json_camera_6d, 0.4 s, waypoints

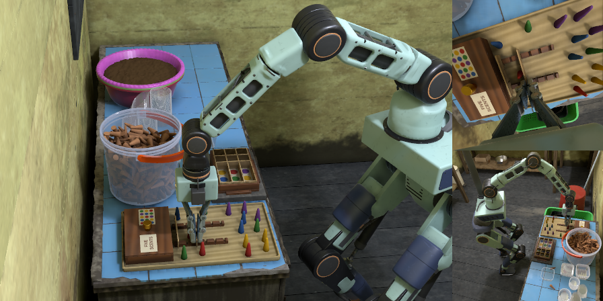R -73 205 1650, -3 84 55, 99 -5 13, 2. Base. Camera 1109, 3 -84 -54
{"arm": {"position": [-0.073, 0.205, 1.650], "rotation": [-0.133, -0.543, 0.829, 0.991, -0.051, 0.125], "gripper": 0.002}, "base": [0.000, 0.000, 0.000]}

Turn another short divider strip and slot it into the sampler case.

{"arm": {"position": [-0.072, 0.168, 1.629], "rotation": [-0.115, -0.542, 0.832, 0.993, -0.044, 0.108], "gripper": 0.000}, "base": [0.000, 0.000, 0.000]}
